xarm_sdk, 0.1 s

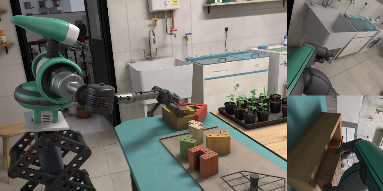R 603 -287 870, 76 -11 -64, 15 99 1, 54, tips 15 12 124, 24 81 125, 7 81 125, -10 43 56, -22 42 51. L 323 485 1175, 76 -47 -45, -50 -87 7, 96, tips 15 12 123, 21 -106 124, 4 -106 125, -13 -107 122, -28 -104 102. Base. Camera -53 -1352 1324, 38 88 -28, 90 -42 -8
right.set_servo_cartesian([602.8, -287.2, 870.4, 178.9, 50.3, 170.4])
right.set_gripper_position(476)
right.move_thumb(14.9, 12.1, 124.2)
right.move_index(24.2, 80.6, 125.4)
right.move_middle(6.6, 81.1, 125.3)
right.move_ring(-10.2, 43.0, 55.6)
right.move_little(-21.8, 41.6, 50.9)
left.set_servo_cartesian([322.8, 485.1, 1175.0, 171.1, -63.1, -21.9])
left.set_gripper_position(850)
left.move_thumb(15.0, 12.0, 123.1)
left.move_index(21.1, -105.6, 124.2)
left.move_middle(4.0, -106.2, 125.3)
left.move_ring(-12.6, -106.9, 121.5)
left.move_little(-28.1, -104.4, 102.2)
base.move(0.0, 0.0, 0.0)

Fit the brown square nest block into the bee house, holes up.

right.set_servo_cartesian([602.1, -286.8, 861.0, 179.5, 50.1, 170.9])
right.set_gripper_position(347)
right.move_thumb(14.9, 17.1, 124.2)
right.move_index(24.2, 77.6, 125.4)
right.move_middle(6.6, 79.1, 125.3)
right.move_ring(-10.6, 42.4, 55.9)
right.move_little(-21.4, 41.5, 51.0)
left.set_servo_cartesian([322.8, 485.2, 1175.0, 171.1, -63.1, -21.9])
base.move(0.1, 0.0, 0.0)
